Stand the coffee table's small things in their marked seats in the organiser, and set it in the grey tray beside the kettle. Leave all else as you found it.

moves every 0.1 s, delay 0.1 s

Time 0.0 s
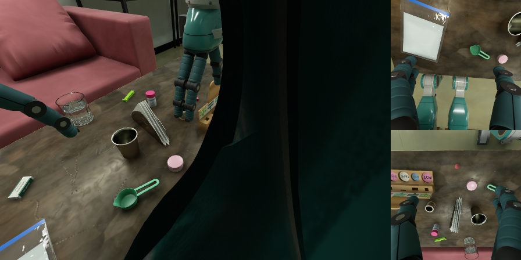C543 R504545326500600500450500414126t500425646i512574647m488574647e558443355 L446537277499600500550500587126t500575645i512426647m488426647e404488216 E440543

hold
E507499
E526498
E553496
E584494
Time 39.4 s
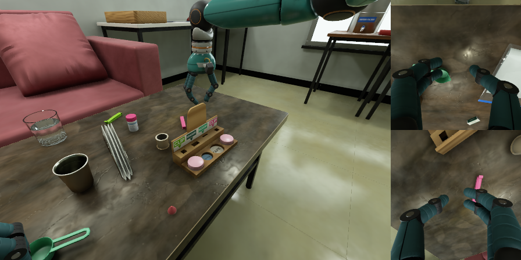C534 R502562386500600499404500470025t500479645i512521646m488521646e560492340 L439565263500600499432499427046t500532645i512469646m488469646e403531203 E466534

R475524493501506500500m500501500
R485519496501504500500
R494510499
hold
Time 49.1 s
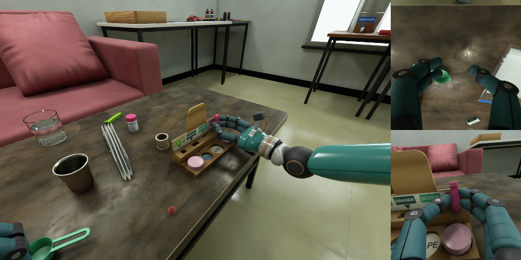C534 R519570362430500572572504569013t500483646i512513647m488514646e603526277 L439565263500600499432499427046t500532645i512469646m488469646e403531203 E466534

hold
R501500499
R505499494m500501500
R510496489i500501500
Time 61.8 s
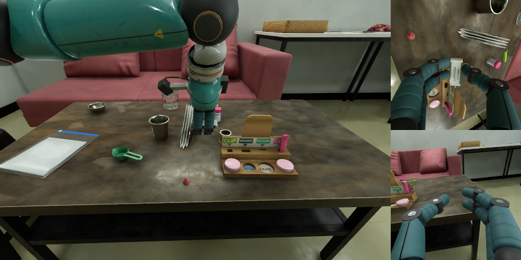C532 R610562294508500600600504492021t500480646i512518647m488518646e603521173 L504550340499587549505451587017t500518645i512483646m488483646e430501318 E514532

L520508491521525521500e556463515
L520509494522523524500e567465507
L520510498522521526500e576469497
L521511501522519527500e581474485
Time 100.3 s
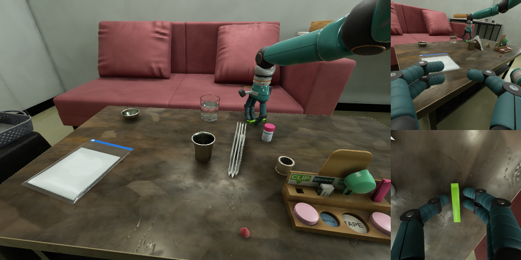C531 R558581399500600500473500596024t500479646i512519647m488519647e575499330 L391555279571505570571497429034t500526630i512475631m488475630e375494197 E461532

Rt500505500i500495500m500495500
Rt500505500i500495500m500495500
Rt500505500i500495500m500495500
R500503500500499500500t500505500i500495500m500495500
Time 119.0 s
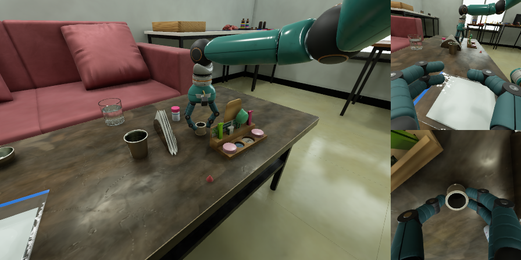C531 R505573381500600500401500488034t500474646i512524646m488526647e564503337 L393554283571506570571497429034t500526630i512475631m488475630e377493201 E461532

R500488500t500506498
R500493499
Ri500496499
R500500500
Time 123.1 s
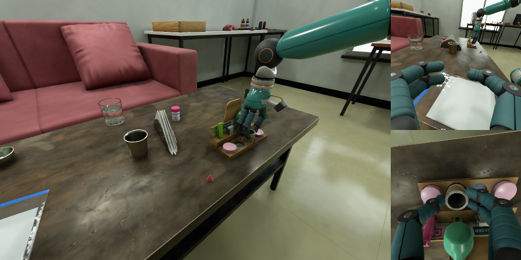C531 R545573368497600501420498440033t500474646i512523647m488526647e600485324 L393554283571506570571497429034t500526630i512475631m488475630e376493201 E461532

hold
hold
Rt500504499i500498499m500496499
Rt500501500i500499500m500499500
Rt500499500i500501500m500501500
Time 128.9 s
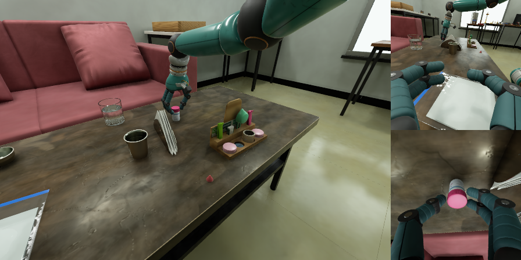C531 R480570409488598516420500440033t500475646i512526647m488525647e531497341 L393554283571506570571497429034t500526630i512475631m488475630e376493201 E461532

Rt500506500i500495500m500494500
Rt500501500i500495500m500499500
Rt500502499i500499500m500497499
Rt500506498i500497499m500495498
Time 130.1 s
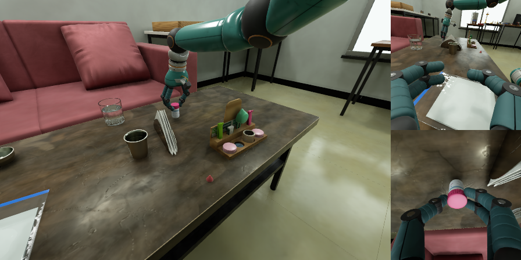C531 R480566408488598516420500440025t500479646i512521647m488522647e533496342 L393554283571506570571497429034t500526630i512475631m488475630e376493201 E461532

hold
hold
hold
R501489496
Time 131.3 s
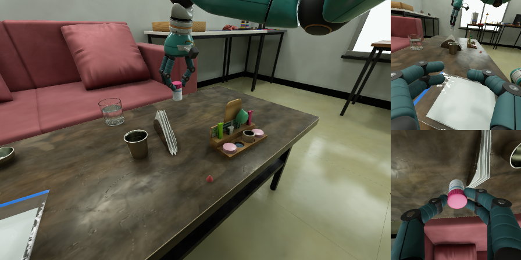C531 R487537383488598517420501440025t500479646i512521647m488522647e559491343 L393554283571505570571497429034t500526630i512475631m488475630e377493201 E461532

R535486452
R543495458498500501500
R548502465
R546508476e548466479
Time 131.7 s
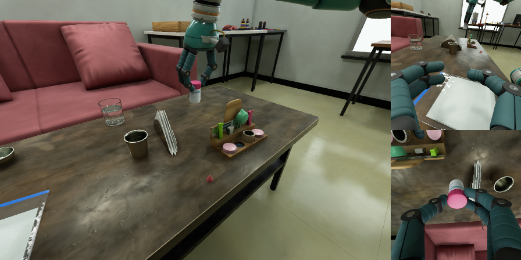C531 R503533364487598516420499440025t500479646i512521647m488522647e580484338 L393554283571505570571497429034t500526630i512475631m488475630e377494201 E461532

R542513485
R539516490e535484476
R542525495e534507470
R547535499e533516466
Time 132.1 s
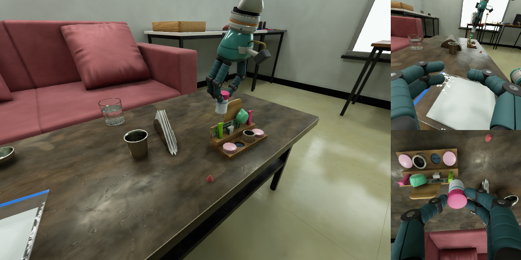C531 R521538357486598515420498440025t500479646i512521647m488522647e599473328 L392554283571505570571497429034t500526630i512475631m488475630e376493201 E461532

R541539503
R529538505
R517532505
R508522503
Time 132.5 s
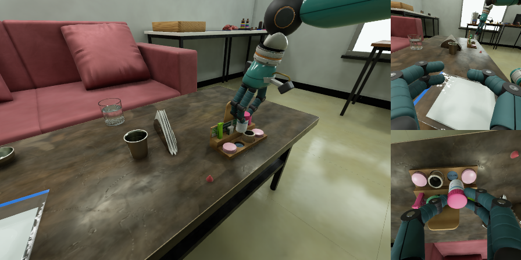C531 R536554359487598515420498440025t500479646i512521647m488522647e608479317 L392554283571506570571497429034t500526630i512475631m488475630e376493201 E461532

R503512501
hold
hold
hold
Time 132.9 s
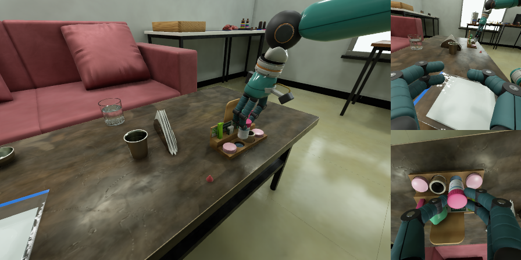C531 R538559359487598515420498440025t500479646i512521647m488522647e609482316 L393554283571506570571497429034t500526630i512475631m488475630e376493201 E461532

hold
hold
R499499500
hold
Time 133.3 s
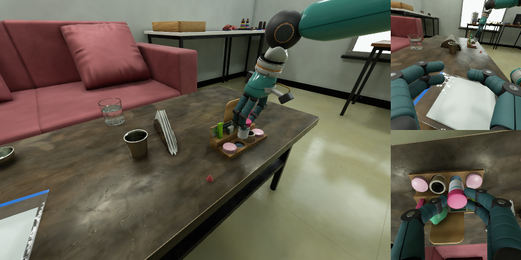C531 R538559359487598515420499440025t500479646i512521647m488522647e609482316 L393554283571506570571497429034t500526630i512475631m488475630e376493201 E461532

Ri500493497
hold
hold
hold
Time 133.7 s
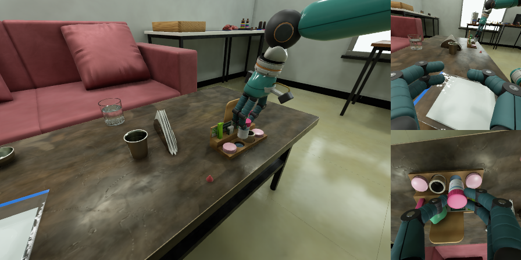C531 R537559359487598515420499440025t500479646i512521646m488522647e609482316 L393554283571506570571497429034t500526630i512475631m488475630e376493201 E461532

hold
R499506502499500498500
R498513504498500497500
R498517504498500498500
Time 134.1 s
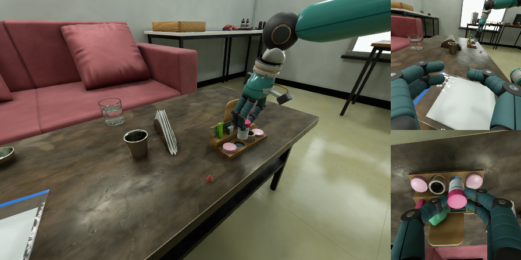C531 R537560360489598514420499440025t500479646i512521646m488522647e608483317 L393554283571506570571497429034t500526630i512475631m488475630e376493201 E461532

R499516502
R500511501
R500507501
R499505501
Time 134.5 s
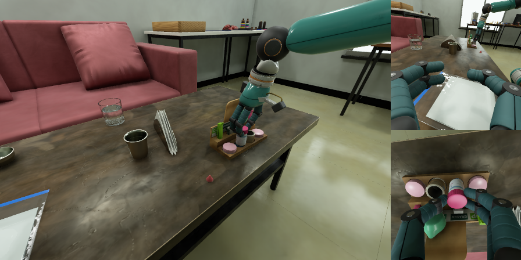C531 R537566360490599513420499440025t500479646i512521646m488522647e605487318 L393554283571506570571497429034t500526630i512475631m488475630e376493201 E461532

R498503501
R499503501
R500505501
R500506500
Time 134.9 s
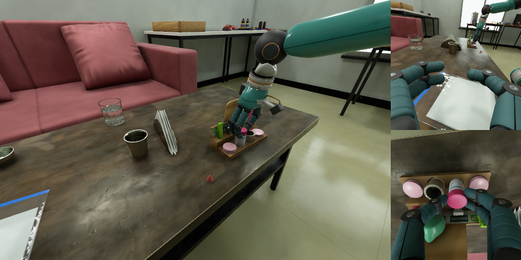C531 R536568361490599513420499440025t500479646i512521646m488522647e604488318 L393554283571506570571497429034t500526630i512475631m488475630e376493201 E461532

R500505500
R500503500
hold
hold
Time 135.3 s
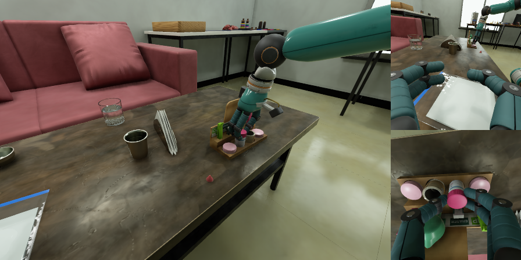C531 R536570361490599513420499440025t500479646i512521646m488522647e604489318 L393554283571506570571497429034t500526630i512475631m488475630e376493201 E461532

Rt500505499i500497499m500496499
Rt500501500i500500501m500500501
Rt500498500i500501500m500502500
Rt500497500i500503500m500503500
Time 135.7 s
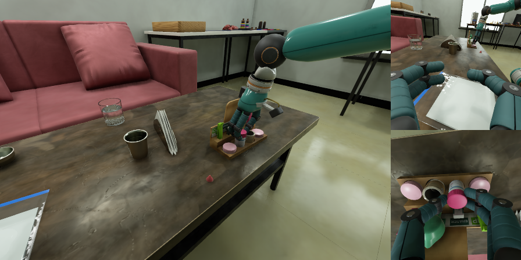C531 R536570361489599513420499440027t500478646i512522646m488523647e604489318 L393554283571506570571497429034t500526630i512475631m488475630e376493201 E461532

Rt500496499i500504499m500504499
Rt500497500i500503500
Rt500497500i500501500m500502500
hold
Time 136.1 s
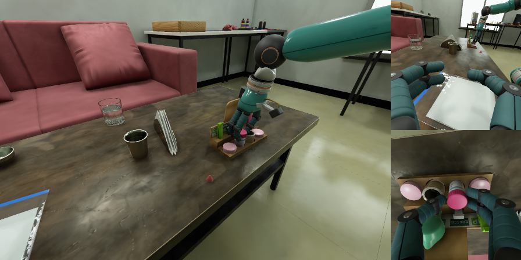C531 R536570361490599513420499440034t500474645i512525646m488526647e604490318 L393554283571506570571497429034t500526630i512475631m488475630e376493201 E461532

R500496499t500499500i500500501m500499500
R500488499m500499500
R502481498
R503477496
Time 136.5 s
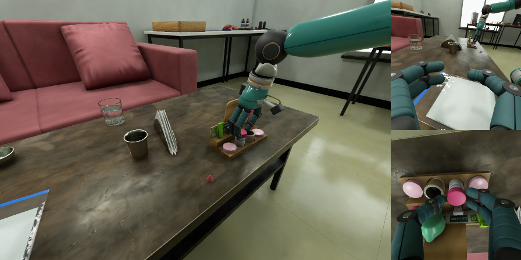C531 R536566361489599513420499440035t500473646i512525647m488526647e605488318 L393554283571506570571497429034t500526630i512475631m488475630e376493201 E461532

R503478495
R503482495
R503489496
hold
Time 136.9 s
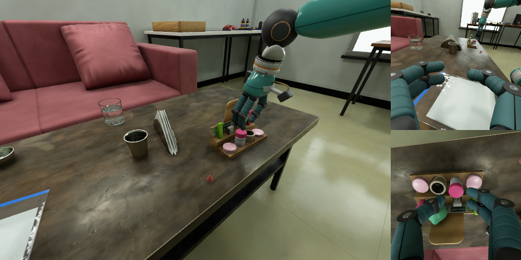C531 R538558359490599513420499440035t500473646i512525647m488526647e607481318 L393554283571505570571497429034t500526630i512475631m488475630e376493201 E461532

hold
hold
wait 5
R499490501501495497500t500501500i500499500m500499500 L497490496
R497480503502489493500t500505499i500496499m500496499 L494479491
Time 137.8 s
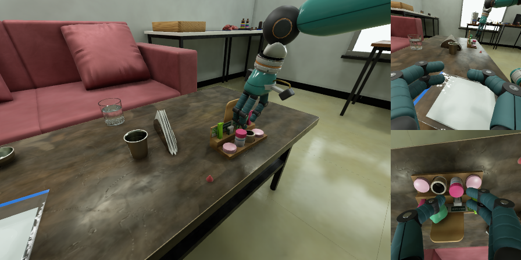C531 R538557358490599513420499440035t500473646i512525647m488526647e608480317 L393554283571506570571497429034t500526630i512475631m488475630e376493201 E461532

R494474505502483489500t500504500i500496500m500496500 L492468484
R491475506502479485500t500502499i500498499m500498499e481480523 L491461479
R490478507502475483500t500505499i500496499m500496499e476493523 L490457476
R489482507500473481500t500501500i500499500m500499500e474506522 L491456474
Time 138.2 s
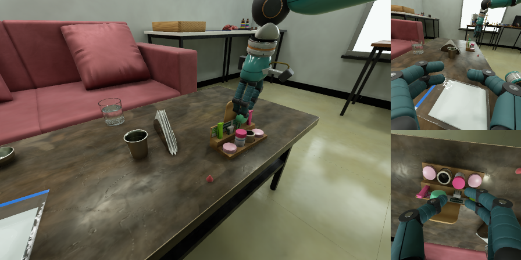C531 R536548360502599515437513423028t500477645i512522647m488523646e602471325 L389541277571506571571497429034t500526630i512475631m488475630e372482192 E461532

R488486508498471479500t500504500i500497500m500497500e469514523 L492457474
R487489509497470478500t500499501i500501501m500501501e465520522 L493461477
R487493510494470477500m500500501e462520521 L494469482
R487496511492470477500i500501500e459509521 L495477487
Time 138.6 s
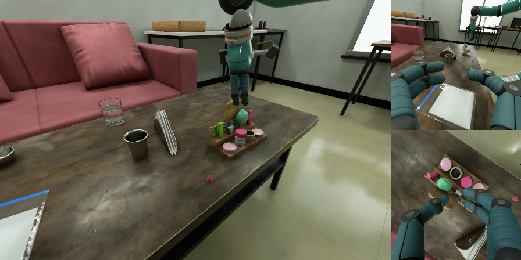C531 R532541364525595519482524405023t500480645i512520646m488520646e589476335 L386523266571506571571497429034t500526630i512475631m488475630e372466179 E461532

R487499512490471477500e459497521 L497487493
R489502512489472477500e457490520
R492505510489476479500e463492515
R495507510489480482500e468495511
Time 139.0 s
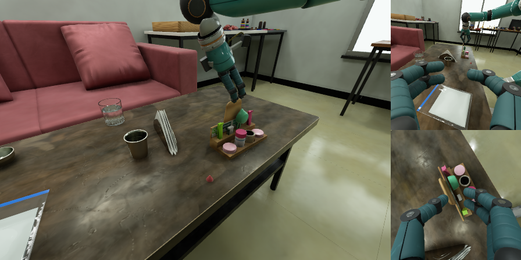C531 R527541369548585522530507405026t500478645i512521646m488521647e572477344 L385517262571506570571497429034t500526630i512475631m488475630e372461175 E461532

R497508508491486486500e477497507
R499507506494490491500e483496505
R500505504497494495500e490496503
hold
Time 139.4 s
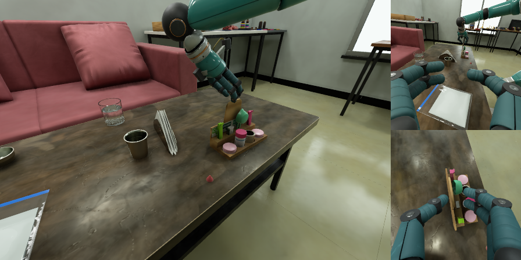C531 R526543373560576524551486415026t500478646i512521646m488521647e561475347 L385517262571506570570497429034t500526630i512475631m488475630e372462176 E461532

hold
hold
R504505503t500501500i500499500m500499500
R507509506
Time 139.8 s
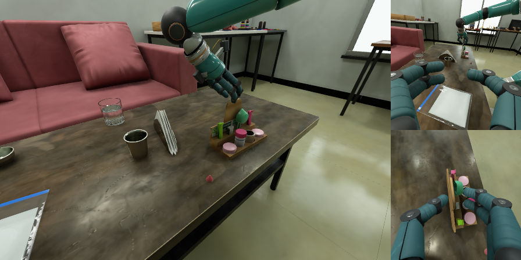C531 R526544373561575524552485416026t500478646i512521646m488521647e560474347 L385517262571506570570497429034t500526630i512475631m488475630e372462176 E461532

R507511506
R507510506
R507511505
R507510505
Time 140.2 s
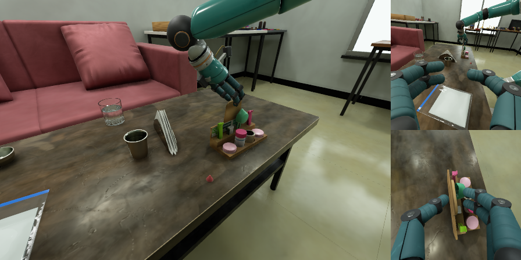C531 R529548375561575524552485416024t500479645i512520646m488520647e561475347 L385517262571506570570497429034t500526630i512475631m488475630e372462176 E461532

R506510505
R506508505
R503505502
hold
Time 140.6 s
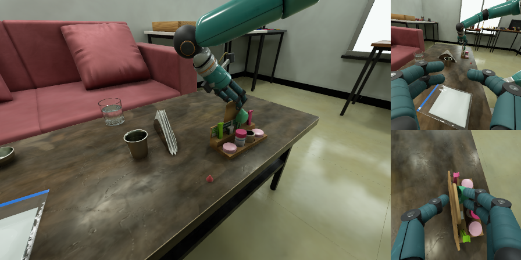C531 R532552378561575524552485416024t500479645i512520646m488520647e562477346 L385517262571506570570497429034t500526630i512475631m488475630e372462176 E461532

R500500500
Rt500504500i500497500m500495500
Rt500505500i500496500m500494500
Rt500505500i500496500
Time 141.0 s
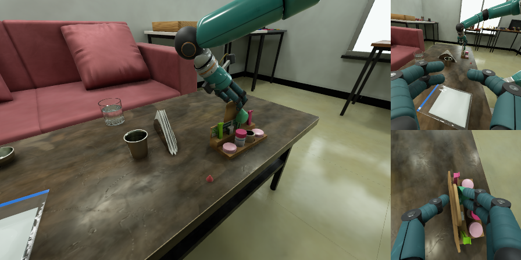C531 R532553378561575524552485416021t500481645i512519646m488518647e562477346 L385517262571506570570497429034t500526630i512475631m488475630e372462176 E461532

Rt500505500i500496500m500494499
Rt500505500i500496500m500494499
Rt500505500i500496500m500494500
Rt500505500i500496500
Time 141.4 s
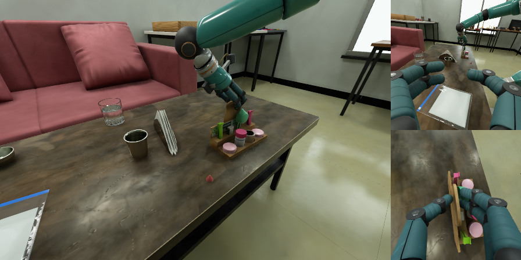C531 R532553378561575524552485416009t500487645i512514646m488512646e562477346 L385517262571506570570497429034t500526630i512475631m488475630e372462176 E461532

Rt500505500i500496500m500496500
Rt500500499i500496500m500495500
Rt500499500i500496501m500499500
Ri500495500
Ri500495500
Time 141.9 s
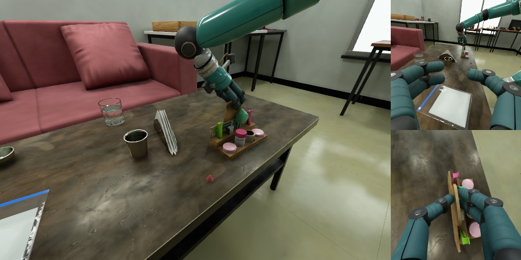C531 R532553378561575524552485416004t500489646i512510647m488508647e562477346 L385517262571506570570497429034t500526630i512475631m488475630e372462176 E461532

Rt500506498i500496498m500494498
Rt500516492i500490494m500487494
Rt500524486i500483490m500480490
Rt500525485i500481490m500479489
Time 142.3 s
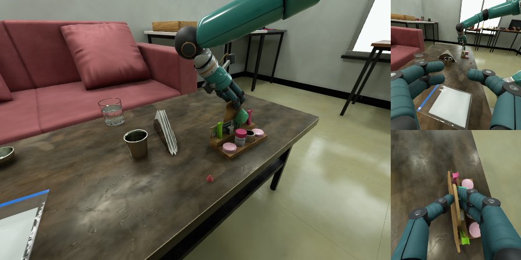C531 R532553378561575524552485416001t500490645i512508647m488507647e562477346 L385517262571506570570497429034t500526630i512475631m488475630e372462176 E461532

R500499500499500499500t500524486
R499497500497502497500
R499494500495504496500
R499492501494505496500
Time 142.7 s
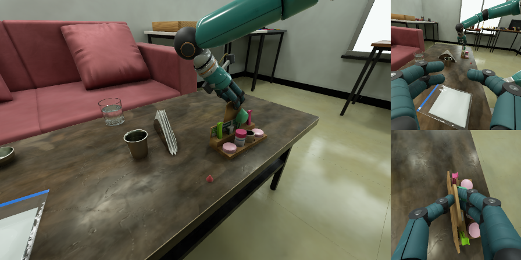C531 R532552378563575522551482416000t500491644i512507646m488506646e561477347 L385517262571506570570497429034t500526630i512475631m488475630e372462176 E461532

R499491501495504496500
R499488500497502498500e493492503
R500483500e498485503
R500481500e502485502
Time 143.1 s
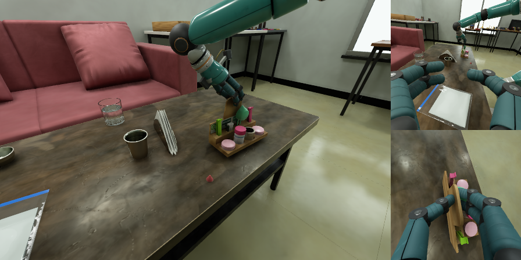C531 R532549378567573513545474415000t500491644i512508647m488506646e557476347 L385517262571506570570497429034t500526630i512475631m488475630e372462176 E461532

R499485500499500499500t500523487i500480489e499487502
R500491500
hold
hold
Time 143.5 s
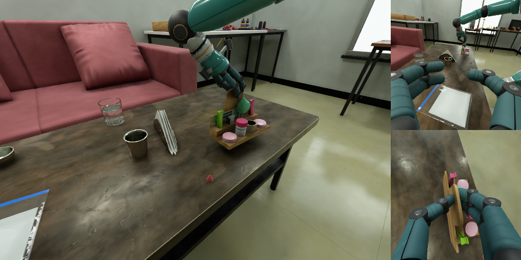C531 R532543378568572513545473415000t500491644i512508647m488506646e557471348 L385517262571506570570497429034t500526630i512475631m488475630e372462176 E461532

hold
R502489501
R507478504e507483500
R517468508e516473498
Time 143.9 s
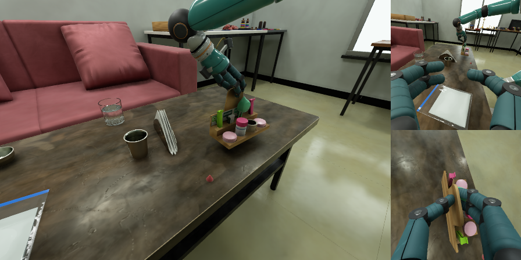C531 R532541378568572513545473415000t500491644i512508647m488506646e558470348 L385517262571506570570497429034t500526630i512475631m488475630e372461176 E461532

R527463513e523471495
R538462516
R543464518
R541468517
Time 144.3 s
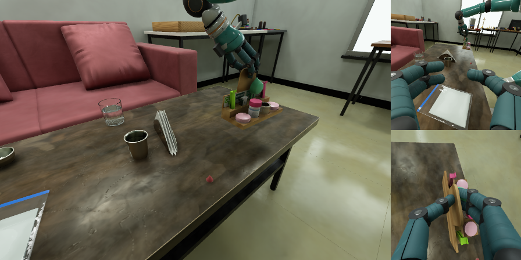C531 R543527383568572513545473415000t500491644i512508647m488506646e568459346 L385517262571506570570497429034t500526630i512475631m488475630e372462176 E461532

R535472515500500500500
R525478511
R516484507
R508492504
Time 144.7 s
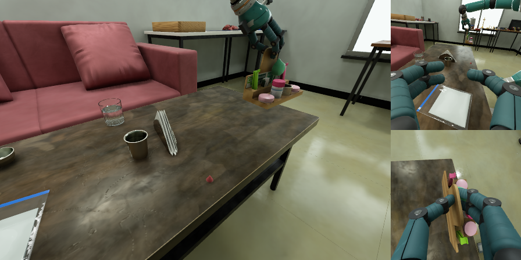C531 R559515390567573513545474415000t500491644i512508646m488506647e578451341 L385517262571506570570497429034t500526630i512475631m488475630e372462176 E461532

hold
hold
R499499499
hold
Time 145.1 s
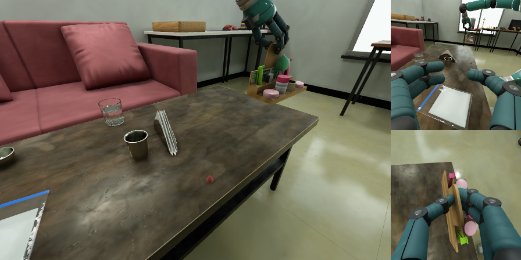C531 R561513391568573513545474415000t500491644i512508646m488506646e579450340 L385517262571506570570497429034t500526630i512475631m488475630e372462176 E461532

B500501502
B501505504
B502509507
B503513510
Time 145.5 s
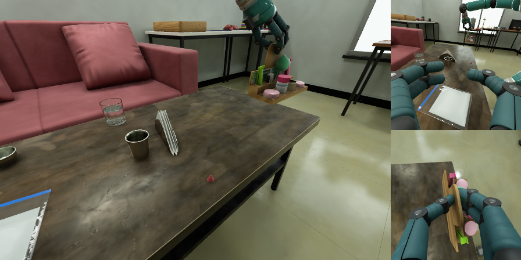C531 R560513391568573513545474415000t500491644i512508646m488506647e579450340 L384517262571506570571497429034t500526630i512475631m488475630e372462175 E461532

Rt500522488i500479489 B503516514
B503519517
B504522519
B505525521
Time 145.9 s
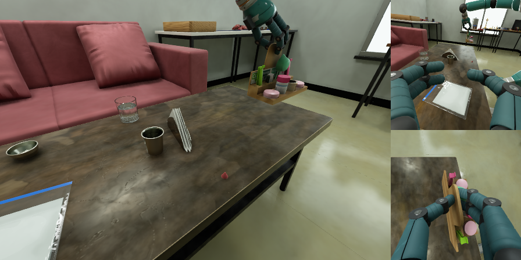C532 R558513392567573514546473415000t500491644i512508646m488506647e577450342 L384517261570506571571497430034t500526630i512475631m488475630e372461175 E461532

R499499500 B505528523
B506530526
B506532528
B506534529
